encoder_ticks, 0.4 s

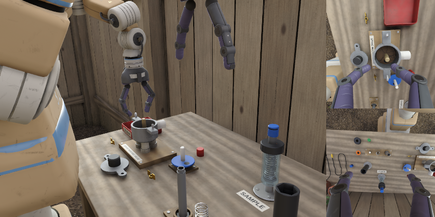R joints 154 14 -123 99 -69 58 77, 344 -177 1215, 0 0 -100, 0 100 0, 126, tips 0 -74 146, 0 74 147. L joints 117 28 -120 107 -66 17 -14, 383 236 987, -1 -1 -100, 100 0 -1, 47, tips 0 32 146, 0 -32 147. Torso joints 540. Base. Camera 37 -594 1296, 44 83 -33, 87 -49 -6
3802,2206,648,3171,1267,2707,2928,126,0,-74,146,0,74,147,3378,2370,677,3270,1291,2240,1892,47,0,32,146,0,-32,147,540,0,0,2048

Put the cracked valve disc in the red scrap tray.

3805,2204,647,3168,1265,2711,2925,126,0,-74,146,0,74,147,3389,2351,646,3211,1307,2265,1851,47,0,31,146,0,-32,147,538,0,0,2048
